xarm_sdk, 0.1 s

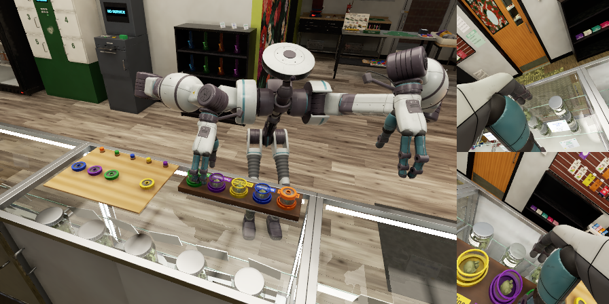R 699 -359 108, 2 -1 -100, 94 -33 2, 82, tips 21 7 153, 33 109 155, 9 109 155. L 832 172 264, 0 0 -100, -100 0 0, 119, tips 21 14 152, 30 -130 154, 6 -130 154. Base. Camera 1462 -301 678, -84 2 -54, 1 100 2
right.set_servo_cartesian([699.5, -359.0, 108.0, 178.6, 0.2, 70.6])
right.set_gripper_position(584)
right.move_thumb(21.3, 6.5, 153.4)
right.move_index(33.5, 108.8, 154.6)
right.move_middle(8.7, 108.6, 154.6)
left.set_servo_cartesian([831.7, 172.2, 264.4, -180.0, 0.0, -90.0])
left.set_gripper_position(850)
left.move_thumb(21.5, 13.6, 151.9)
left.move_index(29.9, -129.6, 153.6)
left.move_middle(5.8, -130.1, 154.5)
base.move(0.0, 0.0, 0.0)

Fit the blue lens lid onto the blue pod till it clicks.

right.set_servo_cartesian([683.6, -416.4, 105.8, 178.7, 0.5, 70.5])
right.set_gripper_position(587)
right.move_thumb(21.4, 6.8, 153.3)
right.move_index(33.2, 109.3, 154.5)
right.move_middle(8.7, 108.0, 154.6)
left.set_servo_cartesian([831.7, 172.5, 264.4, -180.0, 0.0, -90.0])
